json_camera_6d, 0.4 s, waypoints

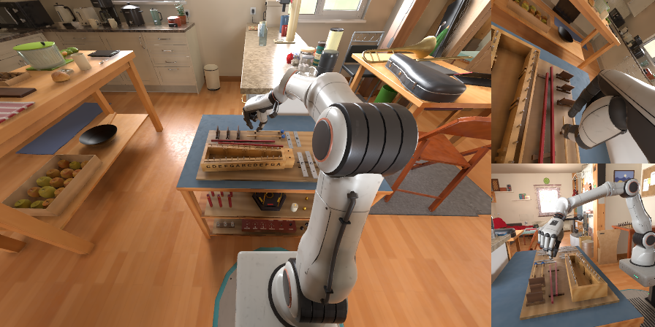R 45 -181 816, 3 52 85, -86 -41 29, 6, tips 21 46 177, 22 85 178, 9 62 105, -14 57 94, -30 55 85. Base. Head 0 48. Camera 1349, 0 -67 -74
{"arm": {"position": [0.045, -0.181, 0.816], "rotation": [-0.503, 0.744, -0.439, -0.864, -0.415, 0.286], "gripper": 0.006, "thumb": [0.021, 0.046, 0.177], "index": [0.022, 0.085, 0.178], "middle": [0.009, 0.062, 0.105], "ring": [-0.014, 0.057, 0.094], "little": [-0.030, 0.055, 0.085]}, "base": [0.000, 0.000, 0.000], "head": [0.001, 0.836]}

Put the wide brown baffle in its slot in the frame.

{"arm": {"position": [-0.039, -0.234, 0.873], "rotation": [-0.102, 0.881, -0.462, -0.992, -0.127, -0.023], "gripper": 0.006, "thumb": [0.021, 0.047, 0.177], "index": [0.022, 0.086, 0.178], "middle": [0.009, 0.062, 0.105], "ring": [-0.015, 0.057, 0.094], "little": [-0.030, 0.055, 0.085]}, "base": [0.000, 0.000, 0.000], "head": [0.003, 0.837]}
